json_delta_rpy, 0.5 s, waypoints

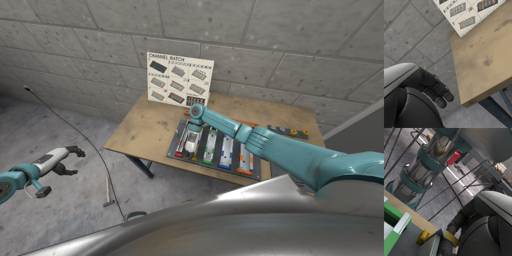R 355 -83 38, -13 9 -99, -80 58 16, 0, tips 18 39 106, 19 53 108, 7 44 67. L 401 380 136, 13 -3 -99, -96 26 -14, 50, tips 15 -15 125, 21 -79 126, 4 -79 125. Base. Head -15 55. Camera 109 -18 639, 55 -15 -82, -26 -97 0

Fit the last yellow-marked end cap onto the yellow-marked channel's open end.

{"right": {"position": {"x": 0.0, "y": -0.4, "z": -8.5}, "rotation": {"roll": 0.1, "pitch": 0.4, "yaw": 0.0}, "thumb": {"thumb_x": -0.2, "thumb_y": 1.3, "thumb_z": -1.5}, "index": {"index_x": 0.4, "index_y": -2.8, "index_z": -1.4}, "middle": {"middle_x": 0.0, "middle_y": 0.0, "middle_z": -0.1}}, "left": {"position": {"x": 0.2, "y": -0.1, "z": -0.4}, "grip": 0.53, "thumb": {"thumb_x": 0.1, "thumb_y": 0.1, "thumb_z": 0.0}, "index": {"index_x": -0.5, "index_y": 0.5, "index_z": 0.0}, "middle": {"middle_x": -0.2, "middle_y": -0.7, "middle_z": 0.0}}, "base": {"forward": 0.1, "left": 0.1, "turn_left": 0.0}}
